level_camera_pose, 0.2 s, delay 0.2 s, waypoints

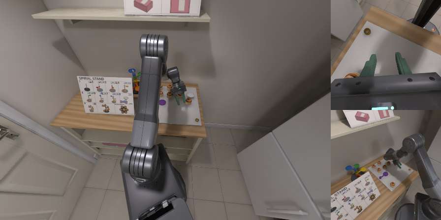R 123 609 585, 28 79 -54, -88 0 -47, 43. Base. Head -24 50. Camera 1578, 0 77 64, 100 0 0
R531652396528579446412500453043 B500500500 E500500

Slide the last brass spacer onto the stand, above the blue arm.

R553660381503576435400500495043
